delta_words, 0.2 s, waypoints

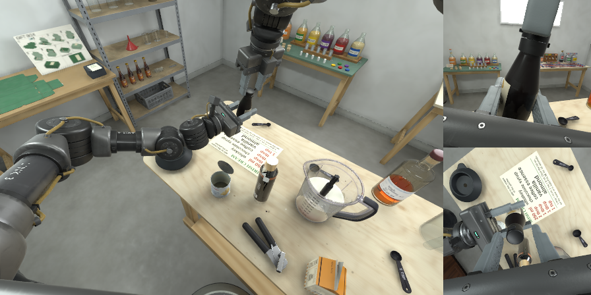R 86 306 502, -10 98 16, 87 1 50, 46. L 89 392 524, 81 -2 59, 58 20 -79, 40. Base. Head 5 49. Camera 692, 0 75 66, 100 0 0

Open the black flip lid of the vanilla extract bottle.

R near 1 tipaway 1 ccw 6 tipright 1 close 8 L left 1 tipaway 0 close 8 B500500500 E500499
